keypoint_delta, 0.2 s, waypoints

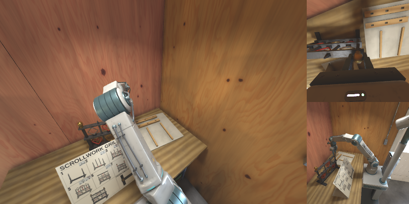R -205 501 616, -1 100 0, 92 1 38, 31. Base. Camera 790, 0 54 84, 100 0 0

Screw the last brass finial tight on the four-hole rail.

R502498501505500503495500497 B500500500
